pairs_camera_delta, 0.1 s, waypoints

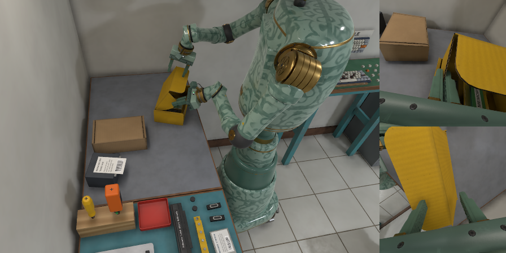R -63 -263 1322, -33 63 70, -94 -31 -16, 63. L -69 -110 1293, -91 22 35, 9 -72 69, 3. Base. Camera 990, 6 -69 -72

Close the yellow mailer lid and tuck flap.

R: position x=-8 y=+12 z=+14 rotation rx=+0.0 ry=+0.4 rz=+0.4 grip=+1 | L: position x=-1 y=+0 z=-1 rotation rx=-0.1 ry=-0.2 rz=-0.5 grip=+13 | base forward=-1 left=+1 turn_left=+0.0
